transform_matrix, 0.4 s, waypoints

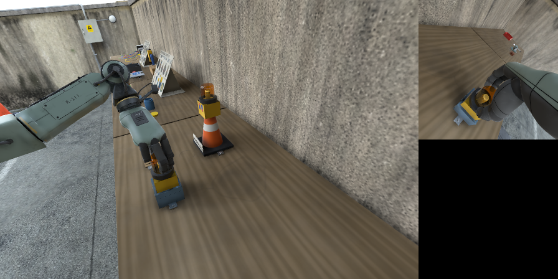R 628 238 145, 0 0 -100, 41 -91 0, 56, tips 21 17 149, 31 92 150, 8 91 150, -13 52 68. Base. Camera 699 -263 503, 14 83 -53, 97 -22 -9
matrix: 0.912 0.410 -0.004 0.628 0.410 -0.912 0.000 0.238 -0.003 -0.001 -1.000 0.145; gripper: 0.056; thumb: 0.021 0.017 0.149; index: 0.031 0.092 0.150; middle: 0.008 0.091 0.150; ring: -0.013 0.052 0.068
base: 0.000 0.000 0.000

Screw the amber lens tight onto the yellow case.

matrix: 0.511 0.859 -0.004 0.627 0.859 -0.511 0.003 0.237 0.000 -0.005 -1.000 0.145; gripper: 0.060; thumb: 0.019 0.017 0.149; index: 0.031 0.096 0.150; middle: 0.008 0.096 0.150; ring: -0.013 0.048 0.079
base: 0.001 0.000 0.000
